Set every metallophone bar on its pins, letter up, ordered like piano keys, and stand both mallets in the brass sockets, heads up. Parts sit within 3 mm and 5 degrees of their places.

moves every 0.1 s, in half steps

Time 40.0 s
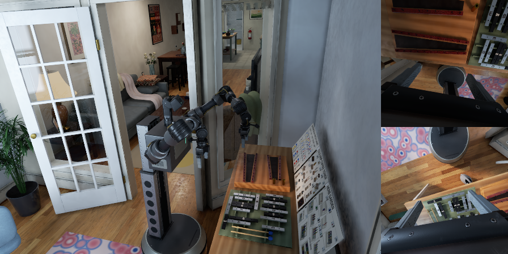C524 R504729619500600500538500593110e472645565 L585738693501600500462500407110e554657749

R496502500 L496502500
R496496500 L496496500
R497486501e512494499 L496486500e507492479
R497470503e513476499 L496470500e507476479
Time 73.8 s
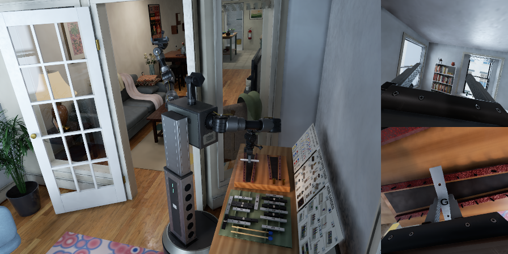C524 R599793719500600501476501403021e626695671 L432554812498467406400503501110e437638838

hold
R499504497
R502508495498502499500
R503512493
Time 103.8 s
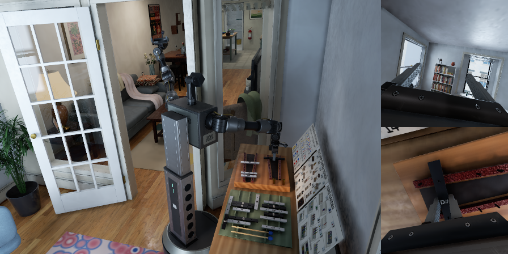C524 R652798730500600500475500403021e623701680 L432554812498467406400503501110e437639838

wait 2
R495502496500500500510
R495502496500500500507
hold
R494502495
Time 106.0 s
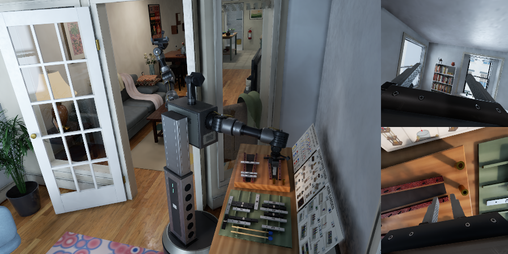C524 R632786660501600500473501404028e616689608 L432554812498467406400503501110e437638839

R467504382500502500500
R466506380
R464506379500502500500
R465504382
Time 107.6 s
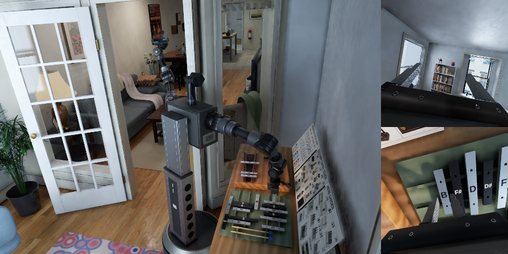C524 R617801607501600500471500404028e589681578 L432554812498467406400503501110e437638838

R500528500
R498532499
R497526501
R496520498500500500500
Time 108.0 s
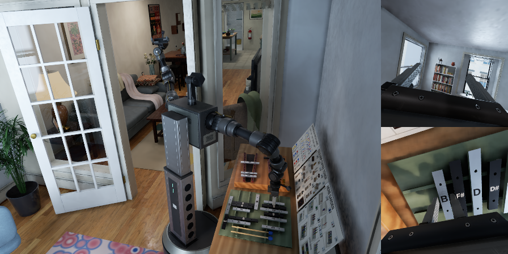C524 R618806607500600500470500405028e592683580 L433554812498467406400503501110e437638838

R496518498
R496516498
R499514502
hold
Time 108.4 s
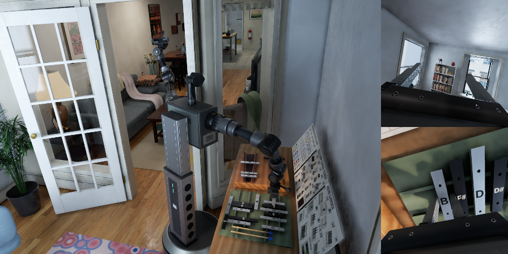C524 R618809607500600500470500405028e594684582 L432554812498467406400503501110e437638838

R498504499
hold
R496502498500500500484
hold
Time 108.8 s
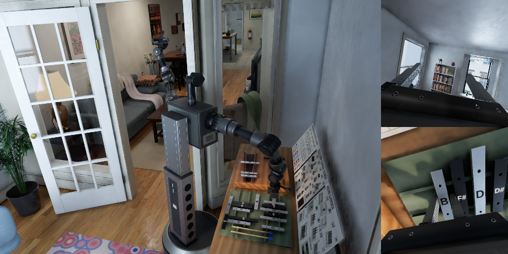C524 R618809607500600500470500405028e595685582 L432554812498467406400503501110e437638838

R498502499
hold
hold
hold
R498484499
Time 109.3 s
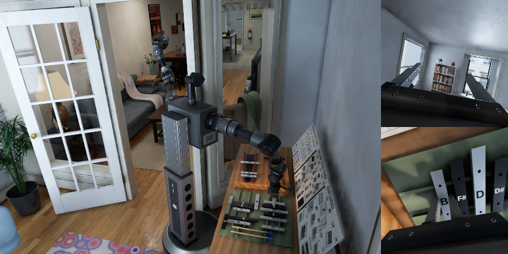C524 R618809607500600500470500405021e595685582 L432554812498467406400503501110e437638838

R498452499
R497420501
R494398504
R488400527e471486476
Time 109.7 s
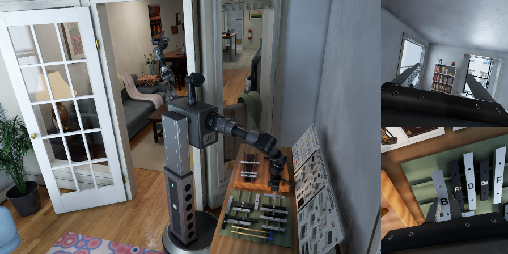C524 R617792608501600500470500405021e586679576 L432554812498467406400503501110e437638838

R480426564e504506502
R476460597500498500500
R472486612499496502500
R468498620
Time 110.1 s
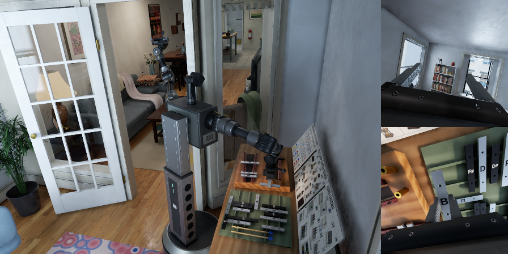C524 R613785627500600500471500404021e588680577 L433554812498467406400503501110e437638839

R468500620
R467500619500498500500
R467500617
R467502617500496500500
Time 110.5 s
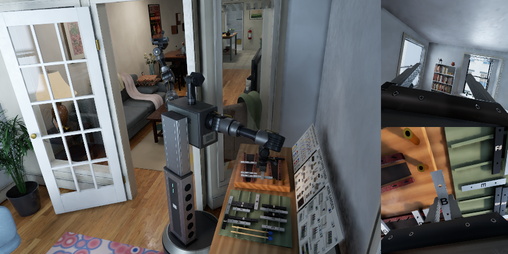C524 R607784650500600500472500404021e604686592 L432554812498467406400503501110e437638838

R469502618e591536635
R469502618e584528645
R469500618500498500500
R467500619e561516661
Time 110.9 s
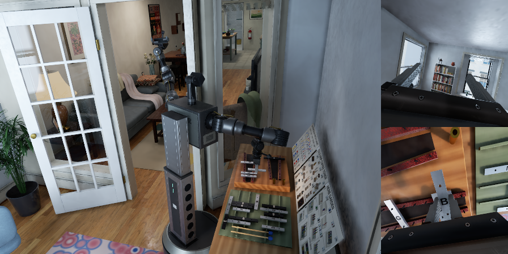C524 R602785674500600500474500403021e620692617 L433554812498467406400503501110e437638838

R465500618502498501500e547504664
R468508611500498500500e537488663
R472520601500498500500e520500647
R479534581500498500500e507516613
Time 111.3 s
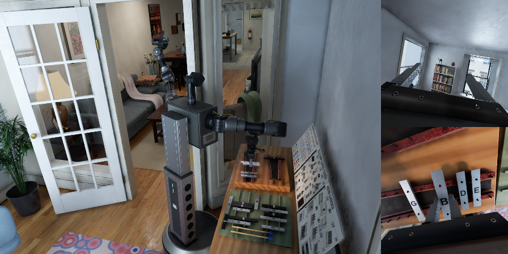C524 R597787696500600500475500403021e627692647 L432554813498467406400503501110e437638838

R486544546
R493538516
R496522500
hold
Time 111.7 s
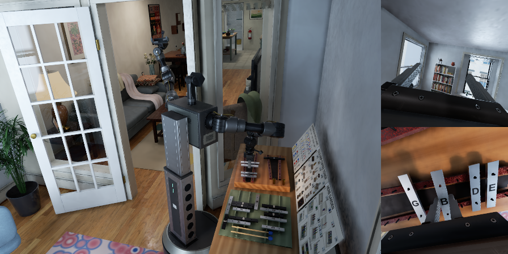C524 R596793700500600500476500403021e627697655 L432554812498467406400503501110e437638838

hold
hold
R498502499
R496506498
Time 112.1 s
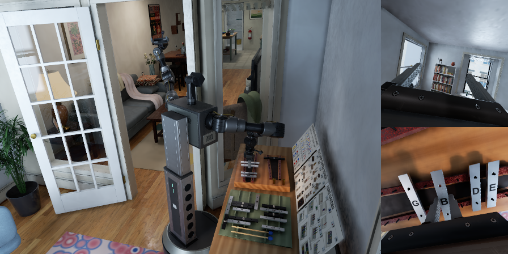C524 R596793700500600500476500403021e627697655 L432554813498467406400503501110e437638838

R496510498
R496512498
R496512498
R496514498
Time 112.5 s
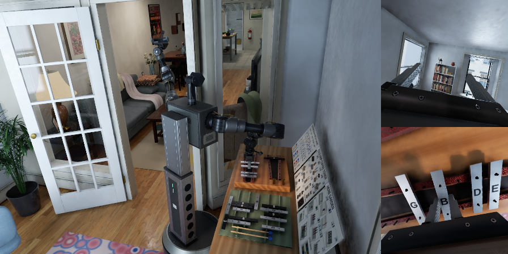C524 R595795700500600500476500403021e627698655 L432554812498467406400503501110e437638838

R496514498
R498514499
R498512499
R498510499
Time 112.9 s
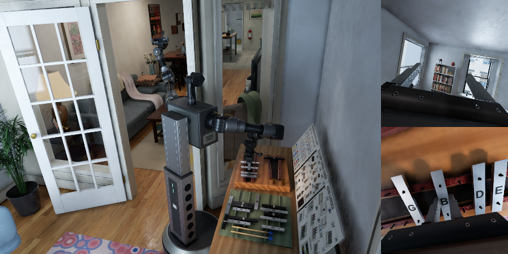C524 R595798700500600500476500403021e626700655 L432554812498467406400503501110e437638838

hold
hold
hold
R498500499
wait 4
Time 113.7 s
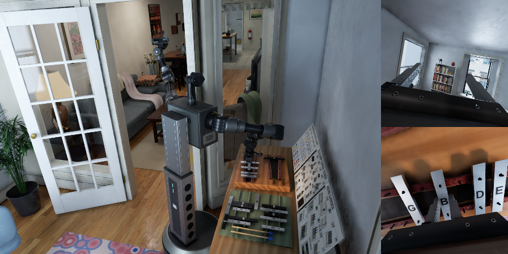C524 R595798700500600500476500403021e626701655 L432554812498467406400503501110e437638838

R498500499500500500510
R498500499500500500507
hold
hold
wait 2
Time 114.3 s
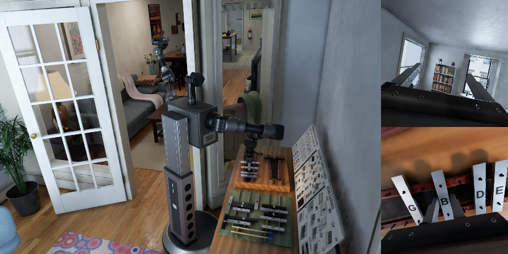C524 R596798700500600500476500403028e626700655 L432554812498467406400503501110e437638838

R496488498
R496458498
R496436489500504500500
R495438472500512500500
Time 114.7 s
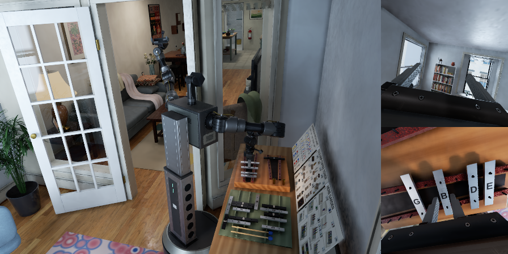C524 R595789699500600500474500403028e627696654 L432554813498467406400503501110e437638838

R493458451498522499500
R495480438500532500500
R496496430500540500500
R496502426500542500500
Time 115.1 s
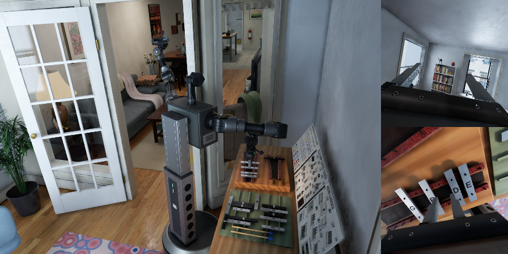C524 R595785687500600501453500412028e627692643 L432554812498467406400503501110e437638838

R495504423498542499500
R493504422498542499500
R495504423500542500500
R495504423500542500500
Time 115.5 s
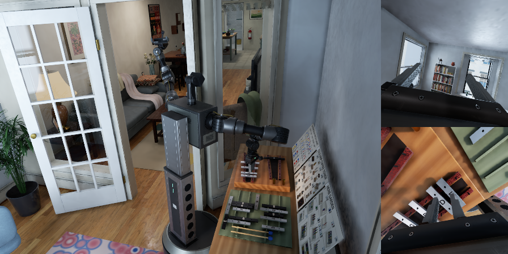C524 R594785672500600500429500429028e623692626 L432554813498467406400503501110e437638838

R495506423500542500500e472488420
R495506423500542500500e467486426
R497504424500542500500
R495504423500542500500
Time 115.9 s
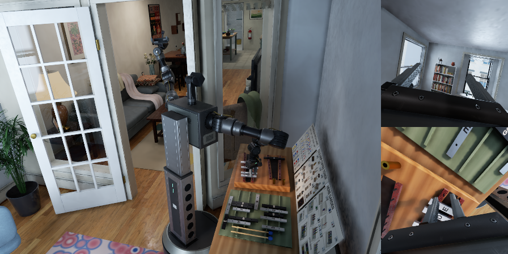C524 R594786657500600500412500453028e615690607 L433554812498467406400503501110e437638838

R495504423500540500500
R494504421500540500500
R496504421500542500500
R495504423500542500500
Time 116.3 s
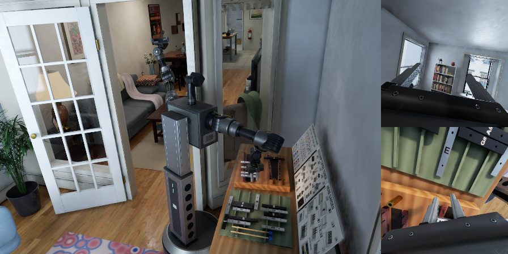C524 R593786642500600500402500479028e602686589 L432554812498467406400503501110e437638838

R495506423500542500500
R495506423500542500500
R495506423500542500504
R495504428500542500500
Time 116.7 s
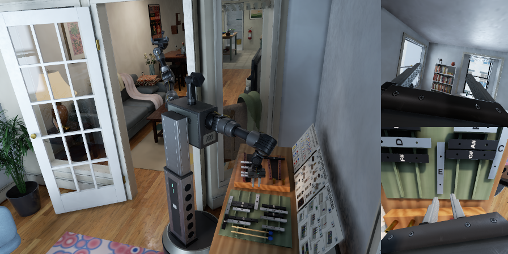C524 R592787627500600500400500508028e587681577 L432554812498467406400503501110e437638838

R496510435500538500500e462492472
R496520441500536500500e473500481
R497536453501526498500
R498554466498514499500
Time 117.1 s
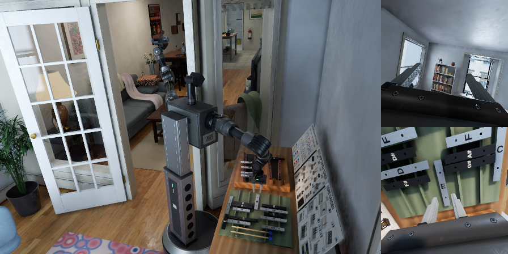C524 R592792617500600500405500530032e577679571 L432554812498467406400503501110e437638838

R498556479e556512532
R498536490500500500500e546510529
Re528504517
hold
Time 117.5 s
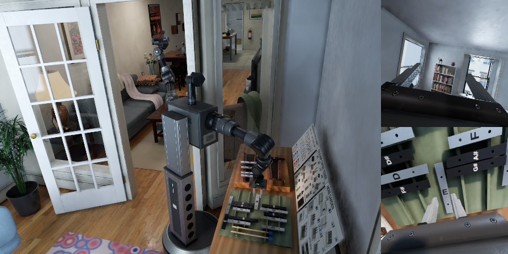C524 R592798615500600500405500530032e582680573 L433554813498467406400503501110e437638838

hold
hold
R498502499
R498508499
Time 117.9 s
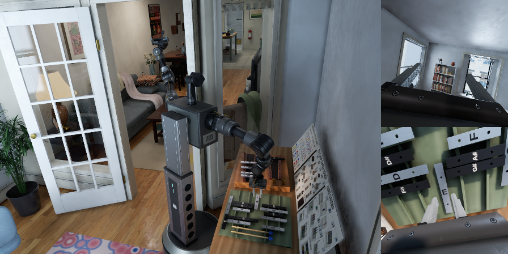C524 R592797615500600500405500530032e582679573 L432554812498467406400503501110e437638838

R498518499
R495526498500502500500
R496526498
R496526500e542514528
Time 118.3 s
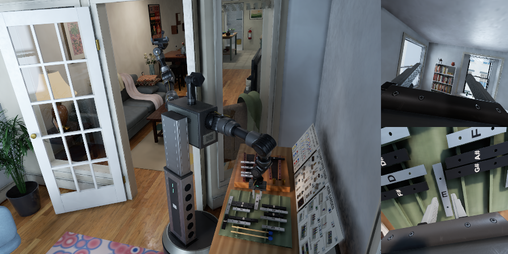C524 R592802615500600500405500531032e585681575 L432554812498467406400503501110e437638838

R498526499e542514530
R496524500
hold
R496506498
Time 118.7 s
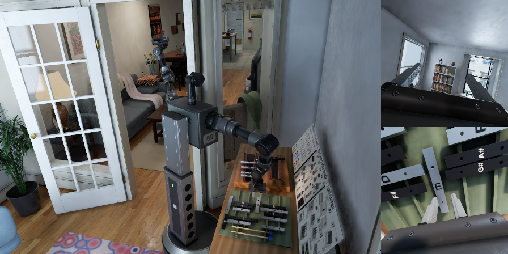C524 R591805615500600500405500531032e590682578 L433554812498467406400503501110e437638838

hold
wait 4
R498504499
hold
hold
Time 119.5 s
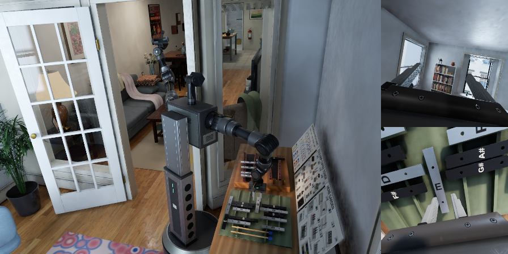C524 R592805615500600500405500531032e590682578 L432554812498467406400503501110e437638838

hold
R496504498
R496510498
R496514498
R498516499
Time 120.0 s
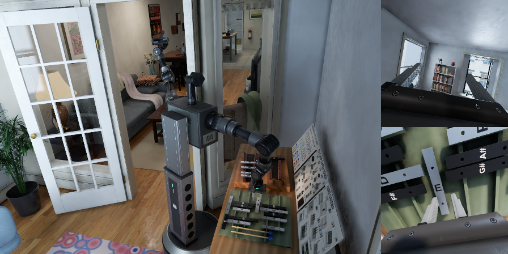C524 R591807615500600500405500531032e591683579 L432554812498467406400503501110e437638838

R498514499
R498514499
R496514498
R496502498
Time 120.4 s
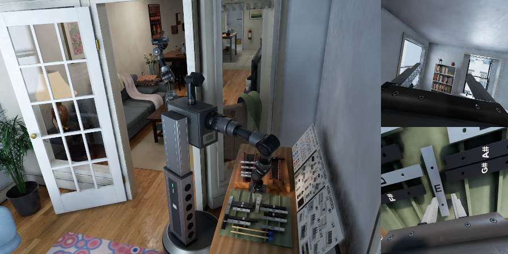C524 R592808615501600500405501531032e592684580 L432554813498467406400503501110e437638838

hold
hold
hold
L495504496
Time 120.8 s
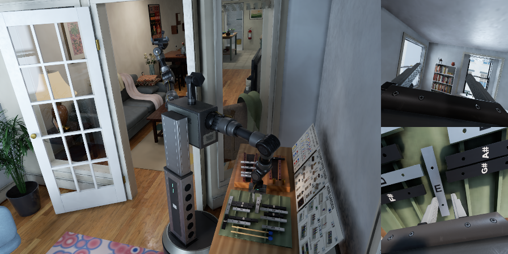C524 R592808615500600500405500531032e592684580 L433554812498467406400503501110e437638838

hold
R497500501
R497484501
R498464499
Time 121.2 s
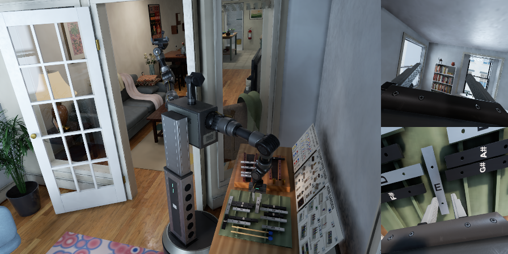C524 R592806615500600500405500531032e591683580 L433554812498467406400503501110e437638838

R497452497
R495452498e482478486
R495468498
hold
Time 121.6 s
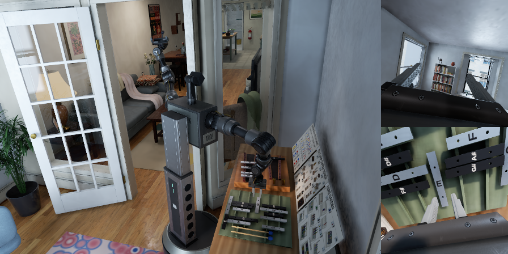C524 R591797615500600500405500531032e585678575 L432554812498467406400503501110e438638839

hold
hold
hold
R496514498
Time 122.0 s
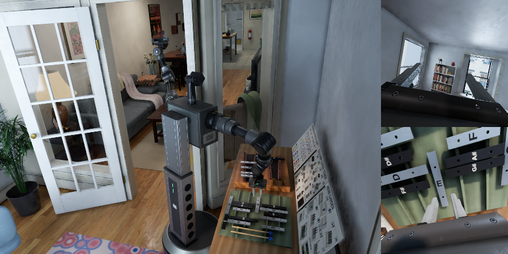C524 R591797615500600500405500531032e585678575 L433554812498467406400503501110e438638839

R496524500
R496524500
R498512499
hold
